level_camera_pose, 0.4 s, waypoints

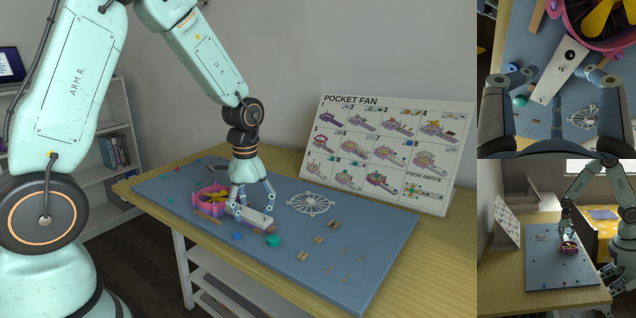R 1 395 646, 0 100 -1, 68 0 73, 64, tips 0 -40 147, 34 20 147, -35 20 147. Base. Camera 441, -2 37 93, 100 6 0
R500599411500600499568500573064t500500500i500500500m500500500 B500500500

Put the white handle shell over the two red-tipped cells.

R500596411500600499568500573063i500499499m501499500
